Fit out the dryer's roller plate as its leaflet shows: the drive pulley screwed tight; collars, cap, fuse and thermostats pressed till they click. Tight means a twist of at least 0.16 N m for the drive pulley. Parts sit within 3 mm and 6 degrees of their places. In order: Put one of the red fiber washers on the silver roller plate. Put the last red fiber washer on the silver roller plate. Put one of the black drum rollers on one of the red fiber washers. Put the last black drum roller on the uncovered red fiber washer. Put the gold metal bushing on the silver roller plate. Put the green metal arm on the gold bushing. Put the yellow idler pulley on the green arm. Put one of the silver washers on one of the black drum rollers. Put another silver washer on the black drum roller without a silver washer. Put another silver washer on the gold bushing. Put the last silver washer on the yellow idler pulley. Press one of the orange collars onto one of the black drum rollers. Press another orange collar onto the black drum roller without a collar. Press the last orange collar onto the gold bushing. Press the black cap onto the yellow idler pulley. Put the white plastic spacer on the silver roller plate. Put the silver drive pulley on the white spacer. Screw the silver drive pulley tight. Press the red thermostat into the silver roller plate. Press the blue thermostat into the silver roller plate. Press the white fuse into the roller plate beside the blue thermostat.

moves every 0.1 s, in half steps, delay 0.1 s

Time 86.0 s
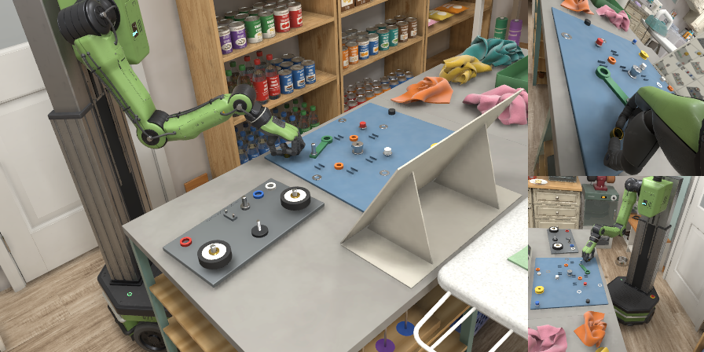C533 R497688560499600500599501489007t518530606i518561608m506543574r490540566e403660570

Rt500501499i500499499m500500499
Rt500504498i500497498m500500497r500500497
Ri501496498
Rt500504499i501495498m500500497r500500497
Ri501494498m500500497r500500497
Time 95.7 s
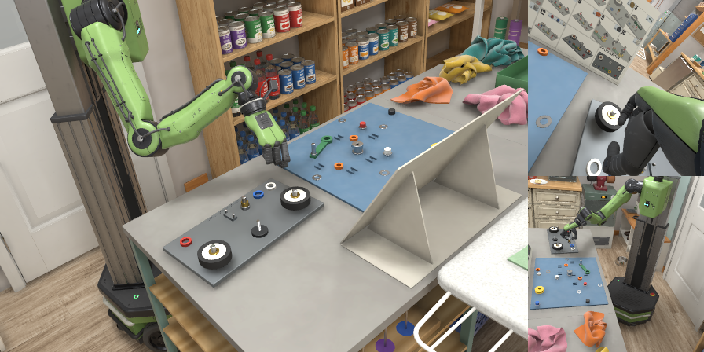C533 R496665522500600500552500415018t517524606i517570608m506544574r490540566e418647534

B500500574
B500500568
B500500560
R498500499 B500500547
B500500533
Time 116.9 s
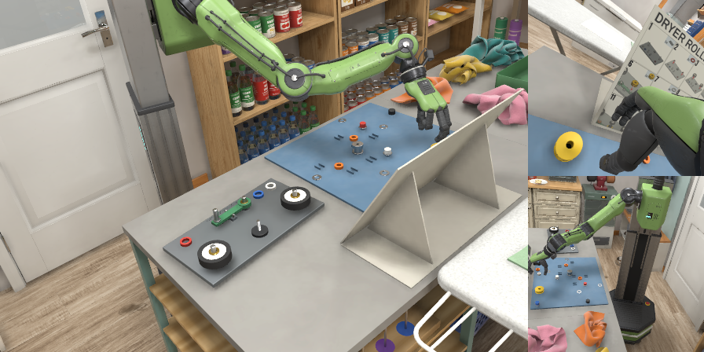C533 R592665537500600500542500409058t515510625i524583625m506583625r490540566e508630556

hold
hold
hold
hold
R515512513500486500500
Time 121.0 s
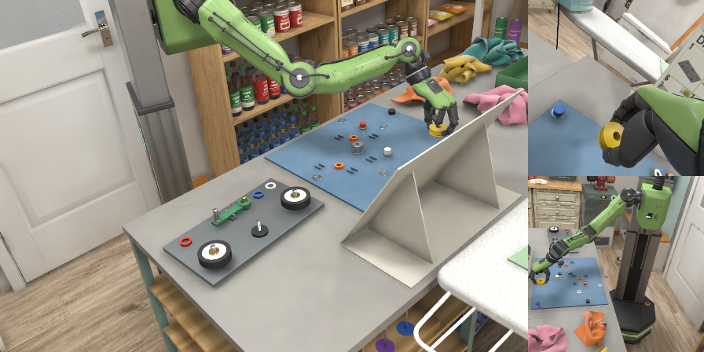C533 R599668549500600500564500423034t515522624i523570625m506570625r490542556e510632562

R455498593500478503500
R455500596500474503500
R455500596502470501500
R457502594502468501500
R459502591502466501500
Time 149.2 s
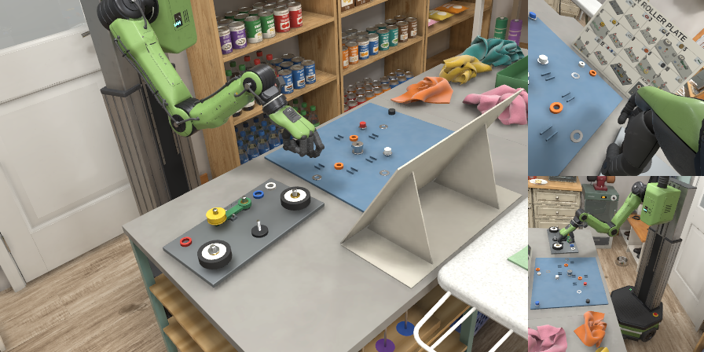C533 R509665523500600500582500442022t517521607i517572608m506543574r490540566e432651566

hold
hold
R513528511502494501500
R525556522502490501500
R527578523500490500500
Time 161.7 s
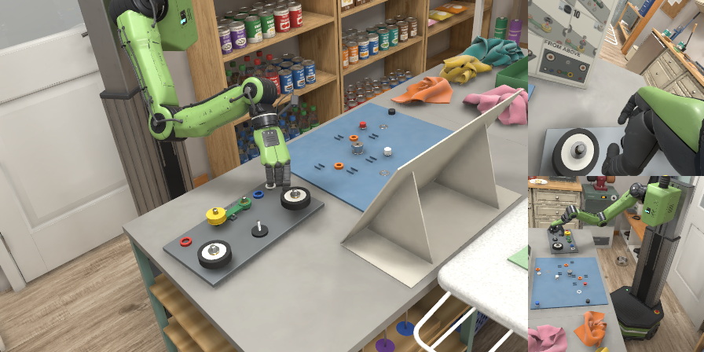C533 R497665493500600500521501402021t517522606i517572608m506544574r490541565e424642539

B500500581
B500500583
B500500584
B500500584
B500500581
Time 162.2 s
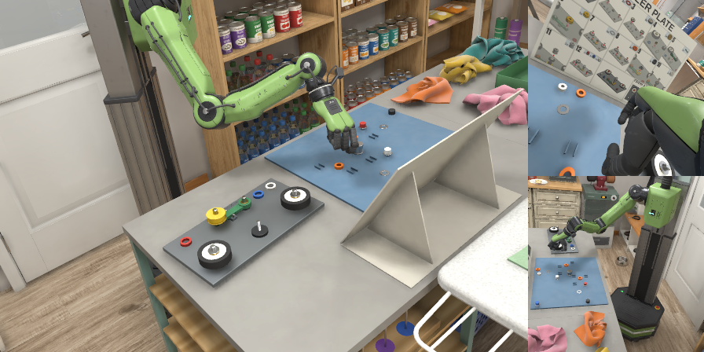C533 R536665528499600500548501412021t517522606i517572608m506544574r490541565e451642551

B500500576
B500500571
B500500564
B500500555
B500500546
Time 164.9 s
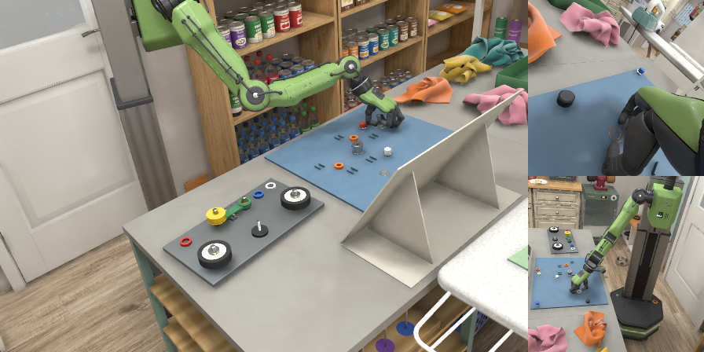C533 R571689590500600500590500456021t517522606i517572607m506544574r490541565e477648583

Ri500495500
R499500497i500495500
Rt500502500
Ri501496500
Rt501503500i501496500
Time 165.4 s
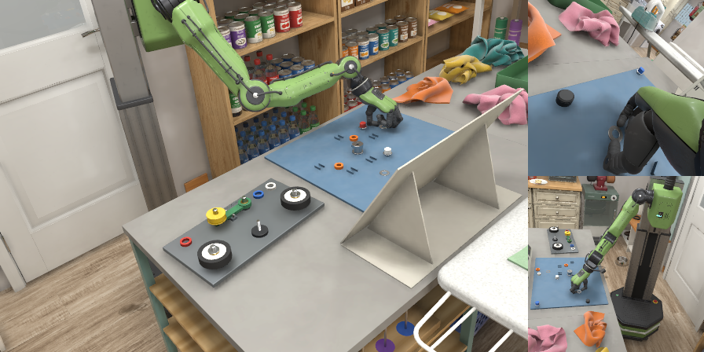C533 R571689590500600500590500455012t517527606i518565607m506544574r490541565e477648583

Rt501503500i501496500
Rt501500500i499500500
Rt500502499i500498499m500500499
R500502500t500503498i500497498m500500497r500500497
hold
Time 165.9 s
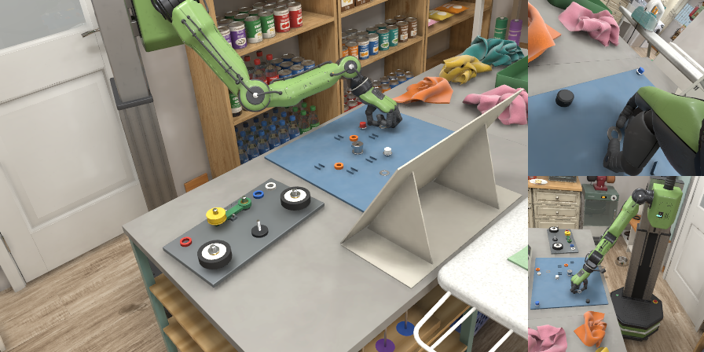C533 R571689590500600500590500455010t518528607i518563608m506544574r490541565e477648583

R500504500t500503498i501495498m500500497r500500497
Rm500500497r500500497
Rm500500497
R500502500
Rm500500497r500501497
hold
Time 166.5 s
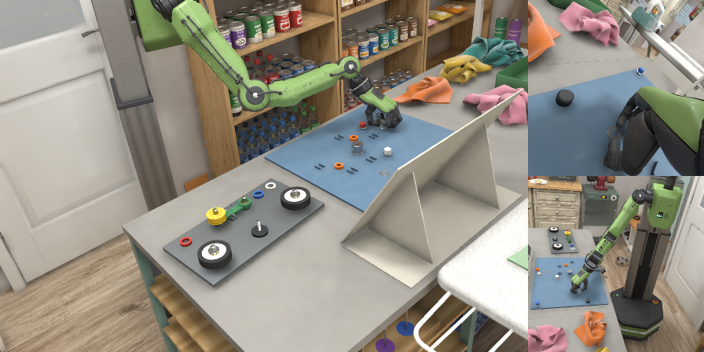C533 R571689590500600500590500456010t518529606i518564607m506544568r490541560e477648583

R501502503
Rt499503499m500501498r500501499
hold
R500502500
hold
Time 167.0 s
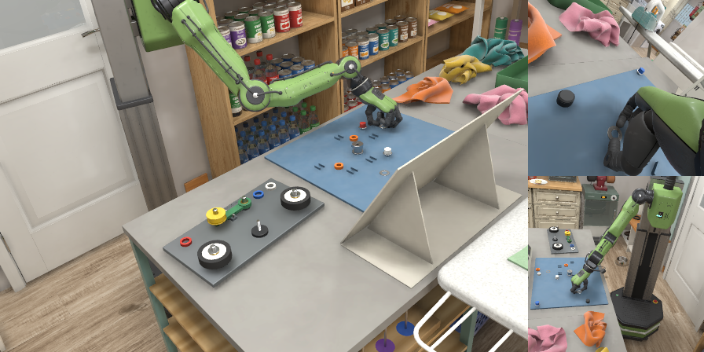C533 R571689590500600500590500456010t517529607i518564608m506545565r490542557e477648583

R500498500
R500490500
R500474500499502502500
R501444498499506502500
R499420497500510500500
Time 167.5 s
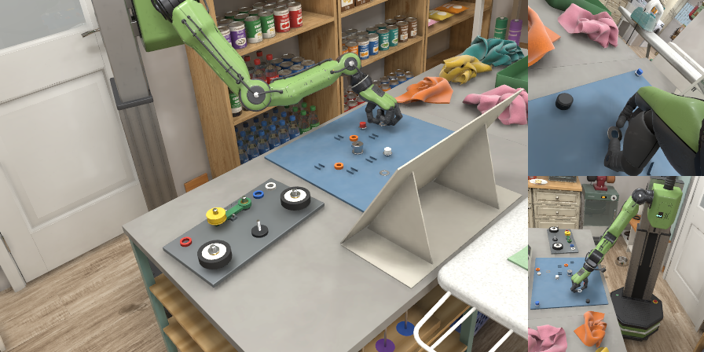C533 R571686590499600500589500455010t517529607i518563608m506545565r490543557e477648583

R492414483500518500500
R483424464500526500500
R474452446500534500500
R468480437500538500500
R467498434499538502500
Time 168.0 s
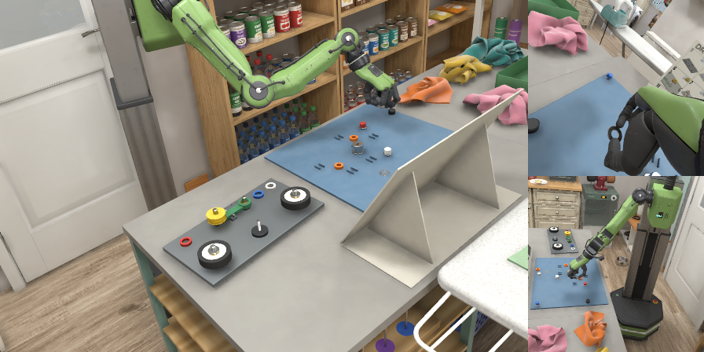C533 R567668582500600500577500436010t517529607i518563608m506545565r490543557e480643578

R471500437499538502500
R472500442499538502500
R474498449500536500500
R482498466500524500500
hold
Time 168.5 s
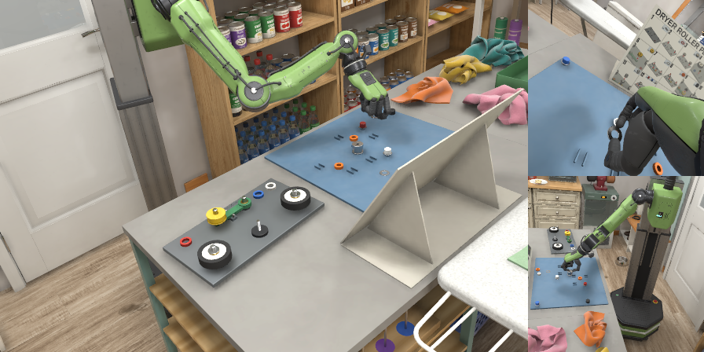C533 R560668567500600500552500415010t517529607i518563608m506545565r490543557e478641569

hold
hold
B503500504
B511500517
B523501536
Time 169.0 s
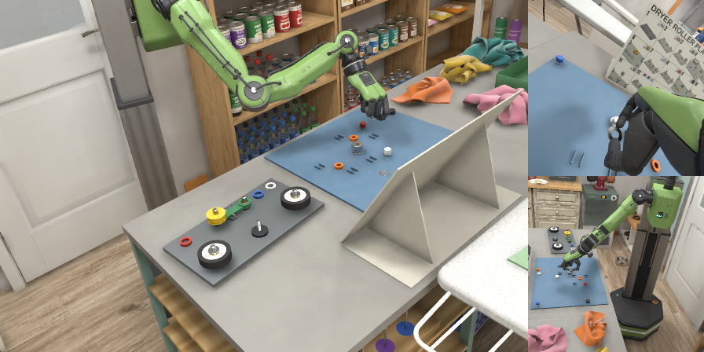C533 R562668569500600500552500415010t517529607i518563608m506545565r490543557e480640570

R505502506 B534502553
B541502563
R503502505 B544503566
B542502565
B536502556
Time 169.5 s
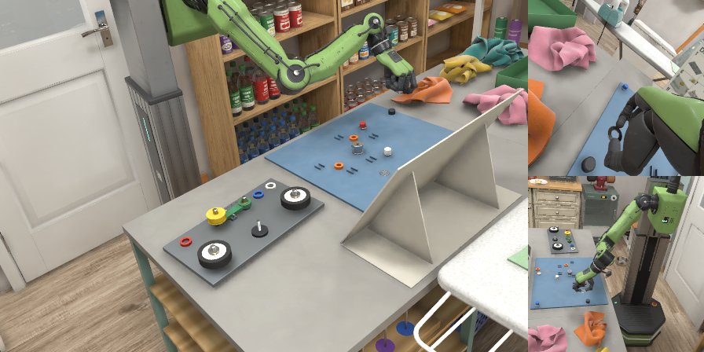C533 R592668616500600500570500428010t517529607i518563608m506545565r490543557e511640598

R499498499 B527501540
B515501523
R496498495 B508500503
R495498494 B513500486
B526500472
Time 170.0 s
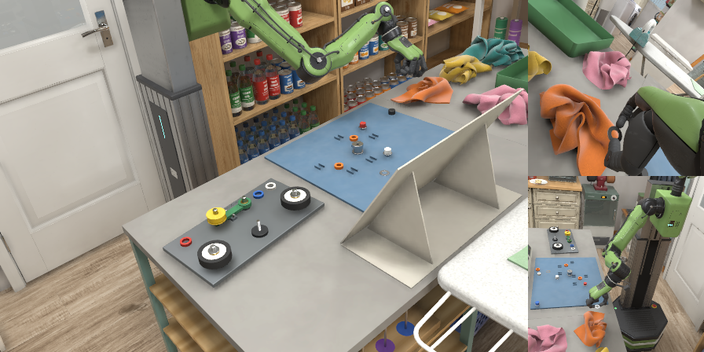C533 R600668632500600500575500433010t517529607i518563608m506545565r490543557e521640610

R505502503 B540499459
R509506505 B551498448
R504502499 B559497440
R499500496500500500500 B564496437
B566496435
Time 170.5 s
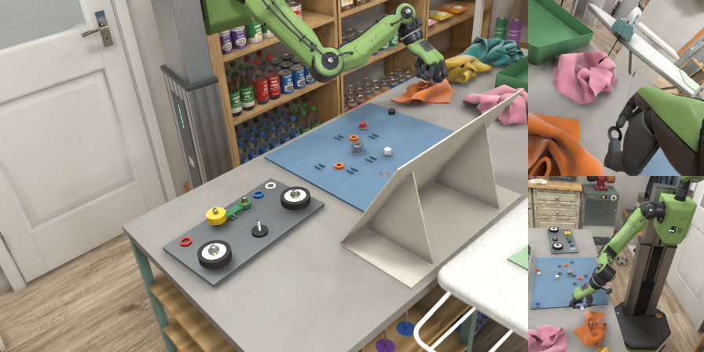C533 R614668616500600499562500422010t517529607i518563608m506545565r490543557e531640607

B565496437
B559497442
B552497450
B541498460
R497498501 B528499473
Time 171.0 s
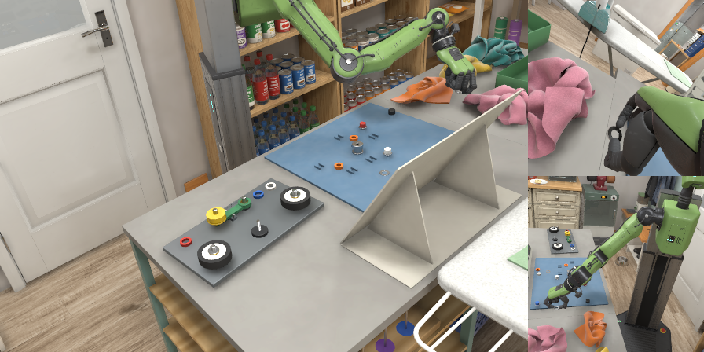C533 R629668592499600499544500410010t517529607i518563608m506545565r490543557e547640601

B514500487
R496496503 B504500494
B500500491
B499500482
B500500471
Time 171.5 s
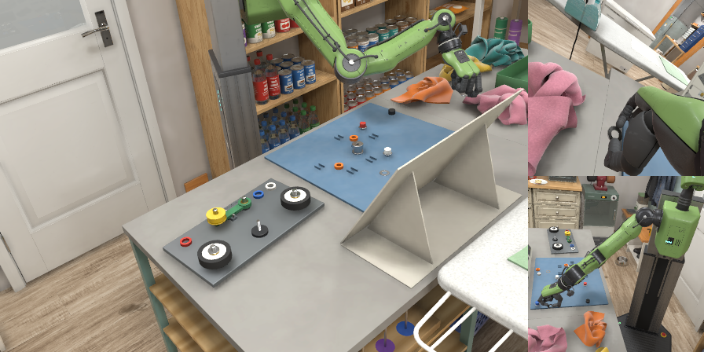C533 R629668587500600500540500408010t517529607i518563608m506545565r490543557e548640600

R501502498 B500500462
B500500454
B500500446
R498498499 B500500439
B500500433
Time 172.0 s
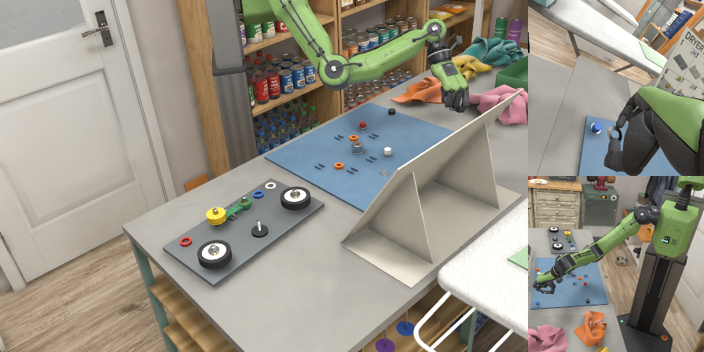C533 R613668565500600500525500403010t517529607i518563608m506545565r490543557e536640591

B500500428
B500500423
R498500500 B500500419
B500500417
R498500500500502500500 B500500414
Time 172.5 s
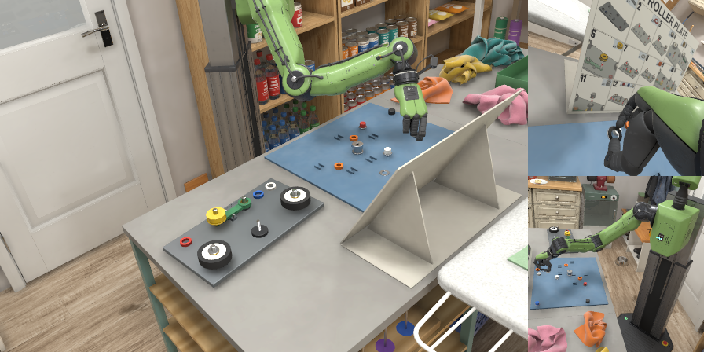C533 R577668533499600500498500400010t517529607i518563608m506545565r490543557e511640579

B500500413
B500500414
B500500415
B500500416
B500500420
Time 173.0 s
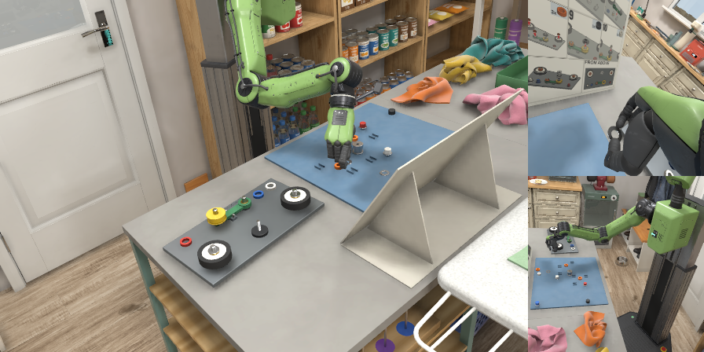C533 R528668510499600500467500405010t517529607i518563608m506545565r490543557e479640573

B500500425
B500500430
B500500436
B500500443
R503498501 B500500451
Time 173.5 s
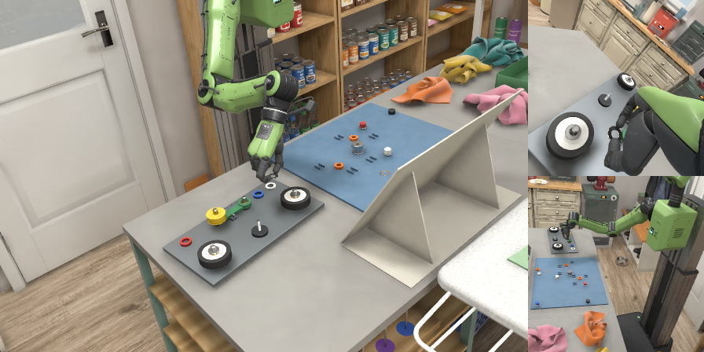C533 R480668503500600500443500418010t517529607i518563608m506545565r490543557e447640578

B500500458
B500500467
B500500476
B500500485
R503500500500498500500t499504498i501495499
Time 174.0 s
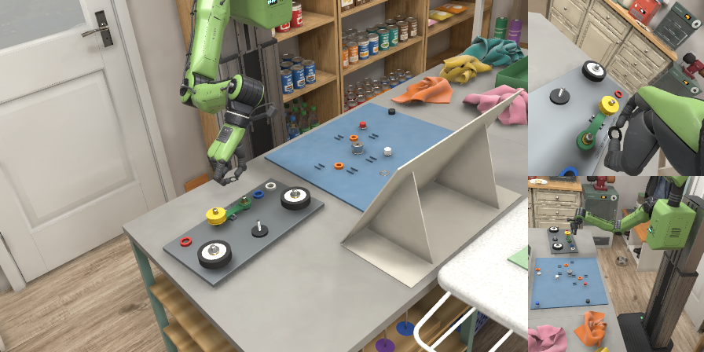C533 R462668504500600500435500424010t517529607i518563608m506545565r490543557e437640582

hold
hold
hold
hold
R512508493500490500500
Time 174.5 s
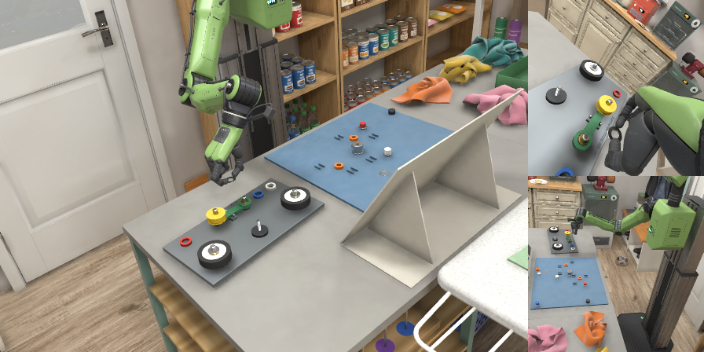C533 R461668504500600500435500424010t517529607i518563609m506545565r490543557e436640582

R523516485500482500500
R531520481500478500500
R529522483499478498500
R522528489500482500500
R511532494500486500500
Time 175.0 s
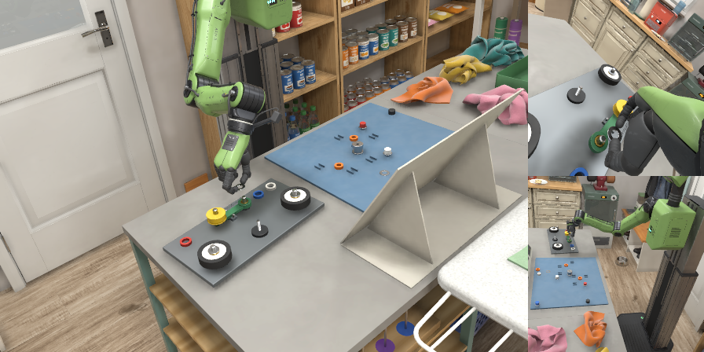C533 R467673501500600500448500415010t517529607i518563609m506545565r490543557e440642583

R503530498
R502522499499496498500
hold
R500504500
R498500501
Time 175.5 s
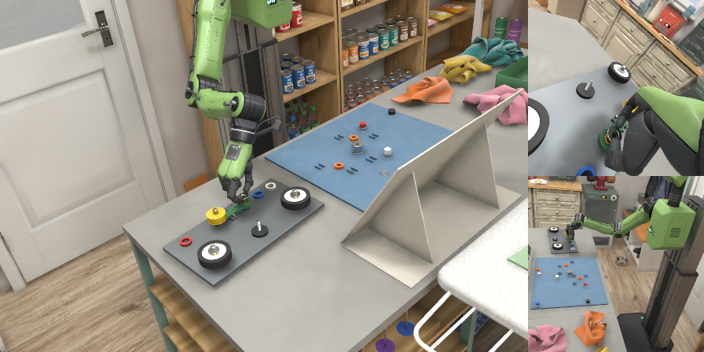C533 R468678500500600500452500412010t517529607i518563609m506545565r490543557e440643584

hold
R501500502
R500506500500498500500
R500514500
R500518500500496500500
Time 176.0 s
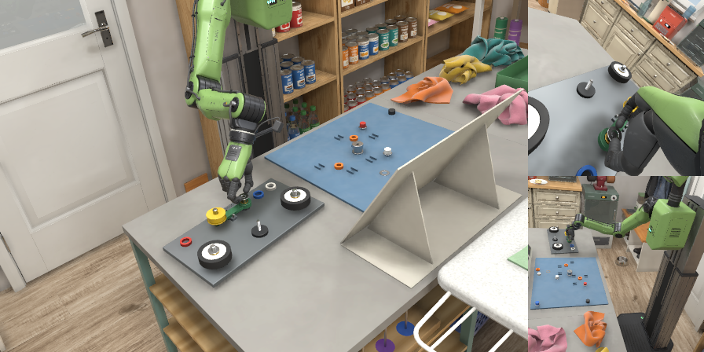C533 R467680500500600500453500412010t516529607i518563609m506545565r490543557e440644585

R500518500
R500512500500498500500
hold
hold
Rt500502499i500496498
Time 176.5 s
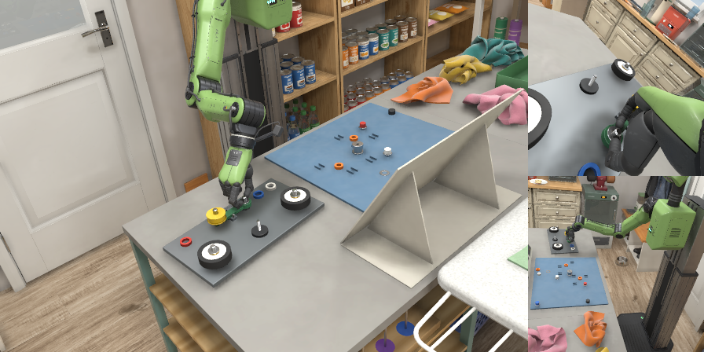C533 R467682500500600500454500411010t516529607i518563609m506545565r490543557e440644586

Rt500501499i500499499
Rt500499500i500501500
Rt500498500i500502500
Rt500496500i500504500
Rt500495500i500505500
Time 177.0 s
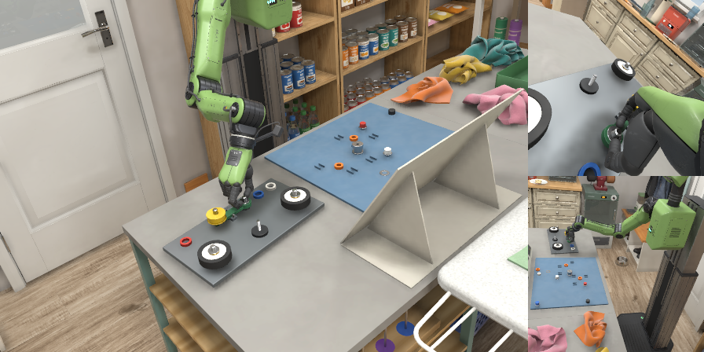C533 R467682500500600500454500411013t516527607i518565608m506545565r490543557e440644586

Rt500494500i499509499m500499504r500499504
Rt500496500m500499507r500498506
Ri499503500m500499507r500498506
Rm500500505r500499505
R500496500m500500503
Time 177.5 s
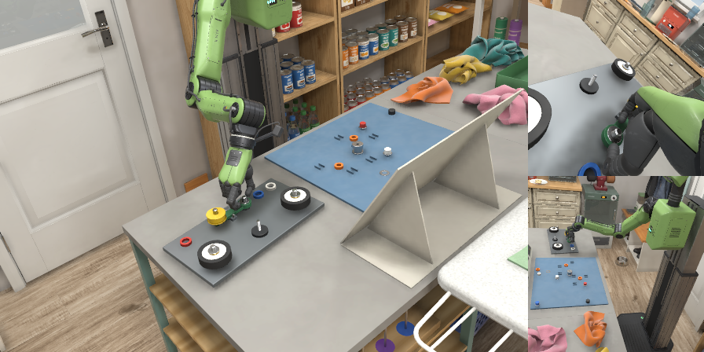C533 R467682500500600500454500411022t516522607i517573608m506543572r490540564e440644586

R500476500500504500500i500499500
R503450500500508500500
R514424505
R529416508500498500500
R549438515500484500500
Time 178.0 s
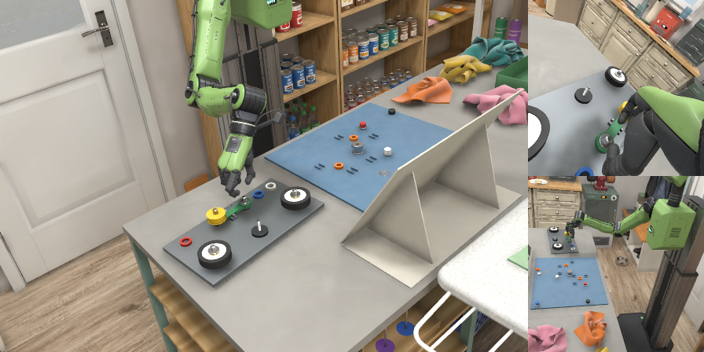C533 R470669501500600500452500412022t516521607i517572608m506543574r490540566e441642582

R567472519500470500500
R576494520500464500500
R579498521500462500500
R580500522500462500500
R583500523500462500500
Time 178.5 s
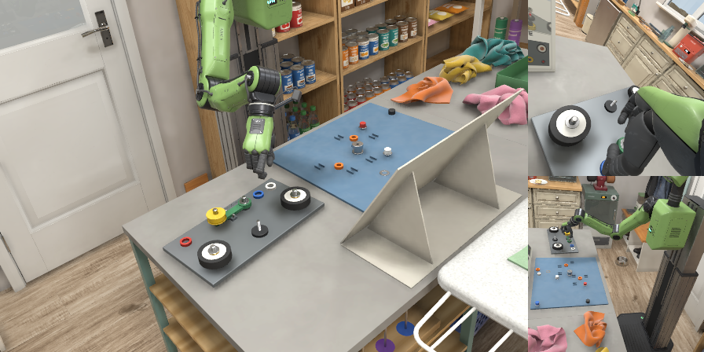C533 R488665506500600500480500402022t516521607i517572608m506543574r490540566e450645584

R585500523500462500500
R588502523502462499500
R591502524502462499500
R592500525500462500500
R593500527500462500500
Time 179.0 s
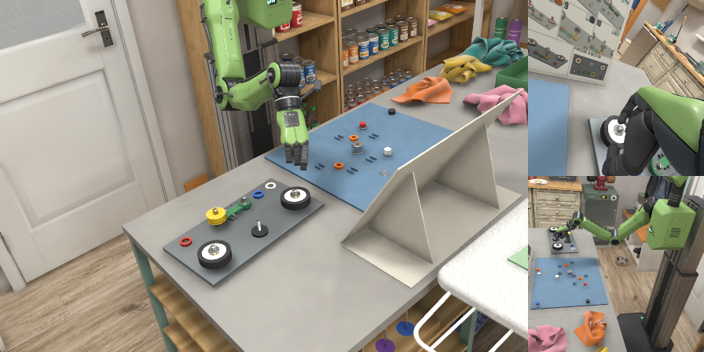C533 R511665512500600500514500401022t516521607i517572608m506543574r490540566e464648588

R596500527500464500500
R602500528502464499500
R605500529499462498500
R607500532499462498500
R607500532500464500500
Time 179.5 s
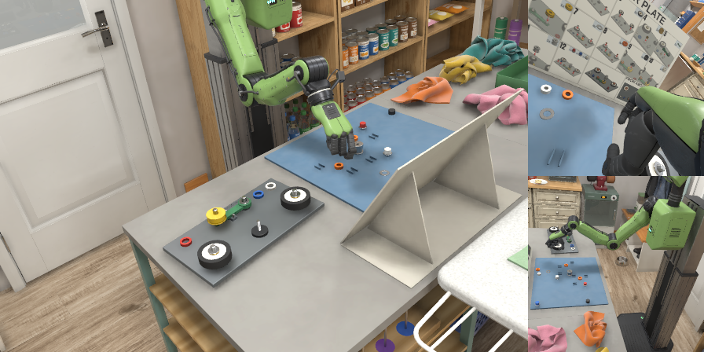C533 R533665518500600500543500410022t516521607i517572608m506543574r490540566e478647591

R603500530500466500500
R591500527500472500500
R556500518499484498500
R523498507499494498500
hold
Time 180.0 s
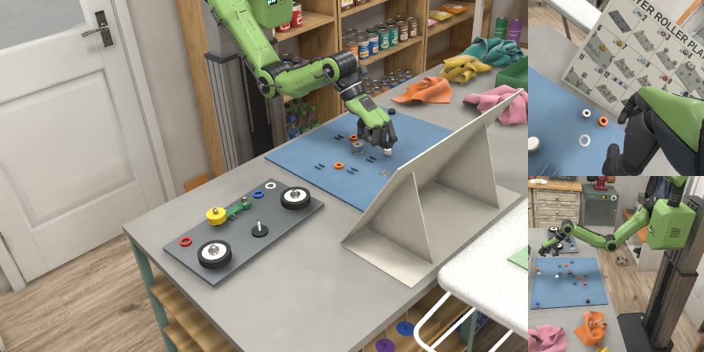C533 R554665524500600500563500422022t516521607i517572608m506543574r490540566e493642594

hold
R515528506502498499500
R527558509502494499500
R528580511500492500500
R523584507500492500500
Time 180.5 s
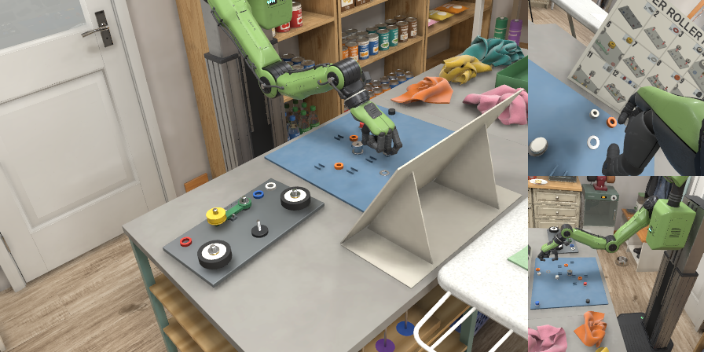C533 R557673525500600500565500424022t516521607i517572608m506543574r490540566e494643595

R514574505500496500500
R504558502
R500540500
R498526501
R500510500
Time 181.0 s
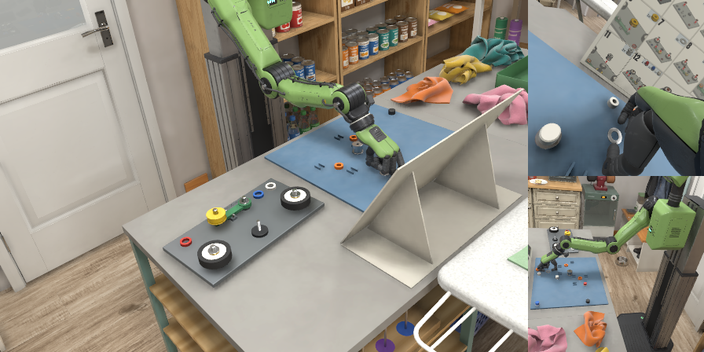C533 R560689526500600500567500426021t516521607i517572608m506543574r490540566e494644598

hold
hold
Rt501505500i500495500
hold
hold
Ri500495500
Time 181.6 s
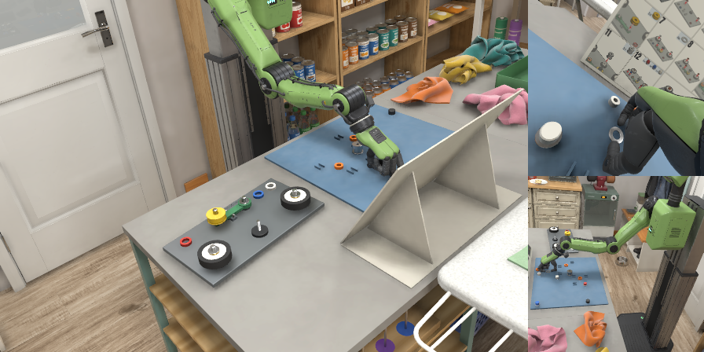C533 R560689526500600500567500426015t517525607i517568607m506543574r490540566e494644598

Rt500502499
R500502500t500502500i500495501
Rt500503500i500495501
Rt500503500
Rt500501499i500499499
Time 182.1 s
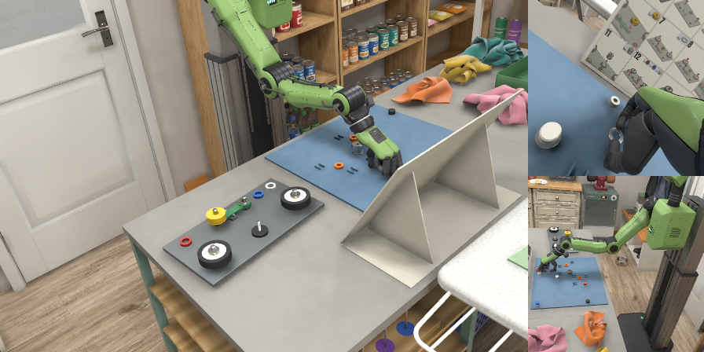C533 R560689526500600500567500426010t517528607i518562609m506543574r490540566e494644598

Rt501503498i501497498m500500497r500500498
R498502501r500500497
Rt501504498i501495498m500500497
Rt500504498m500500497r500500497
hold
Rm500500497r500500497
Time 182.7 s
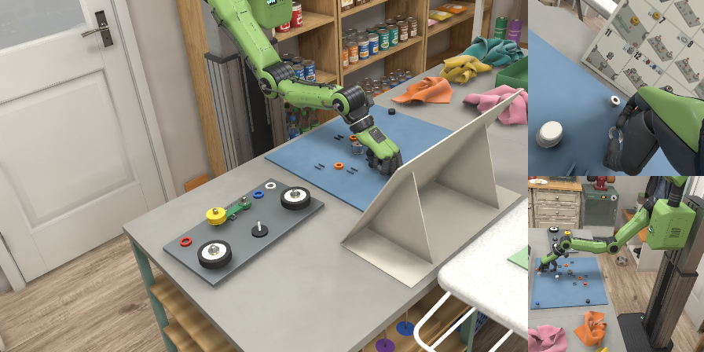C533 R560689526500600500567500426010t518529607i518563608m506544569r490540562e494644598

hold
Rt499503498m500500497r500501497
R500494500
R500484500
R499460498m500501498r500501499
R499432498
